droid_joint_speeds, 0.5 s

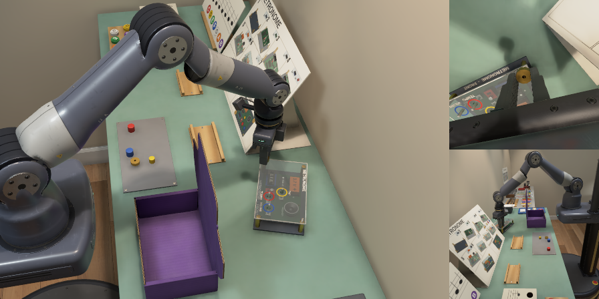R joints -17 64 61 -1 54 -133, 612 167 69, 2 -1 -100, 48 87 0, 22. Torso joints 566. Base. Camera 290 -728 1054, 16 68 -71, 98 -21 3

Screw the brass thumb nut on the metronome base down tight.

[0.00, 0.01, -0.02, 0.00, 0.03, 1.96, 0.87, 0.000, 0.000, 0.000, 0.000]
